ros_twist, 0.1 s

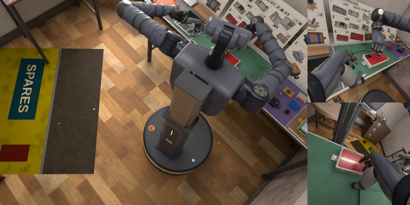R 454 11 840, -6 -3 -100, -89 45 4, 50, tips 15 3 125, 15 93 125, 6 43 74, -10 40 66, -22 39 60. L 398 217 881, -28 -72 -63, -93 37 0, 13, tips 18 -27 107, 17 -67 108, 6 -43 74, -10 -40 66, -21 -39 60. Base. Camera -596 -141 2164, 33 22 -92, 62 -79 4

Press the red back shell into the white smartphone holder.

right_twist: {linear: {x: -0.002, y: 0.000, z: 0.144}, angular: {x: -0.09, y: 0.08, z: -0.29}}
right_gripper: {position: 0.035}
right_thumb: {thumb_x: 0.000, thumb_y: 0.000, thumb_z: 0.000}
right_index: {index_x: 0.004, index_y: -0.012, index_z: 0.002}
right_middle: {middle_x: 0.000, middle_y: 0.000, middle_z: 0.000}
right_ring: {ring_x: 0.000, ring_y: 0.000, ring_z: 0.000}
right_little: {little_x: 0.000, little_y: 0.000, little_z: 0.000}
left_twist: {linear: {x: 0.000, y: 0.000, z: 0.000}, angular: {x: 0.00, y: 0.00, z: 0.00}}
left_gripper: {position: 0.037}
left_thumb: {thumb_x: -0.002, thumb_y: 0.034, thumb_z: 0.074}
left_index: {index_x: 0.008, index_y: -0.064, index_z: 0.091}
left_middle: {middle_x: 0.000, middle_y: 0.000, middle_z: 0.000}
left_ring: {ring_x: 0.000, ring_y: 0.000, ring_z: 0.000}
left_little: {little_x: 0.000, little_y: 0.000, little_z: 0.000}
cmd_vel: {linear: {x: 0.000, y: 0.000}, angular: {z: 0.00}}
